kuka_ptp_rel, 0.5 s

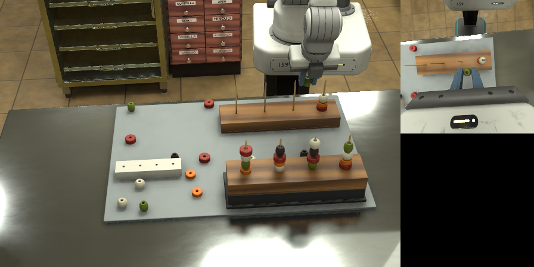R joints -1 19 113 -2 70 -3, 445 -2 1061, -37 -4 -93, -10 100 -1, 19. Torso joints 554. Camera 1651 -162 1930, -75 -7 -65, -6 100 -4

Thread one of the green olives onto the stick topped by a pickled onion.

PTP_REL {A1 -2.05, A2 -1.01, A3 0.28, A4 0.81, A5 0.75, A6 1.63}
GRIP(17.8)
